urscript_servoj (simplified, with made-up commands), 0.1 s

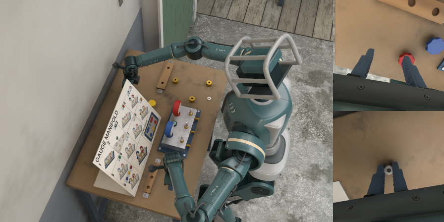R joints 83 10 -104 36 -85 69 -153, 650 -147 19, 12 0 -99, 1 -100 0, 16. L joints 106 77 -125 137 -102 74 -114, 295 285 62, 0 0 -100, 8 -100 0, 56. Torso joints 386. Base. Camera 80 984 1784, 17 -51 -85, -95 -30 -1
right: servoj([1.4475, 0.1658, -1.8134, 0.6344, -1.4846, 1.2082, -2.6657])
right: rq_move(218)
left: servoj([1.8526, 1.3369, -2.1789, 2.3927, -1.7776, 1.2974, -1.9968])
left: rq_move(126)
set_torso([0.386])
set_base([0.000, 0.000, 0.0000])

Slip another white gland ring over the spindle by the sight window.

right: servoj([1.5225, 0.2080, -1.8023, 0.7242, -1.4779, 1.2685, -2.6268])
right: rq_move(255)
set_base([0.000, 0.000, 0.0003])
